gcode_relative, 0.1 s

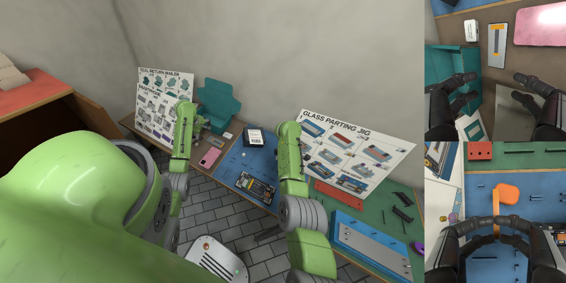R 599 -79 53, 1 -34 -94, -100 -1 -1, 0, tips 18 -8 130, 18 6 130, -18 13 131, -18 -9 131. L 554 403 98, 43 0 -90, -90 0 -43, 59, tips 18 37 138, 18 -37 138, -18 -38 138, -18 38 138. Base. Camera 99 44 695, 54 35 -76, 54 -84 0

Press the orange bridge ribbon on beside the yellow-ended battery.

T1 G91 G1 X-17.6 Y13.3 Z0.7
T2 G91 G1 X0.0 Y0.0 Z0.0 A0.0 B0.0 C0.0 S58.8
